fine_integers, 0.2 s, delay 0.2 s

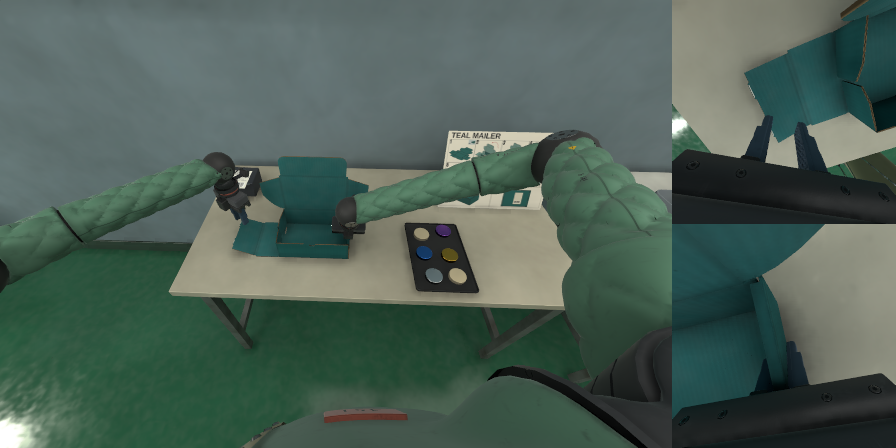R 731 -188 802, 34 -9 -94, -25 -97 0, 9. L 803 174 894, -3 -4 -100, -74 -67 4, 30. Base. Head -12 48. Camera 142 -16 1553, 65 -14 -75, -21 -98 0
73131,-18827,80219,30258,-3807,5513,926,80332,17358,89398,28297,-12590,-141,2984,0,0,0,-2107,8377

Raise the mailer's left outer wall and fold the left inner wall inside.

73112,-18975,79902,30152,-3761,5814,728,82961,23804,83983,30460,-4220,-88,2983,8,3,2,-2112,8376
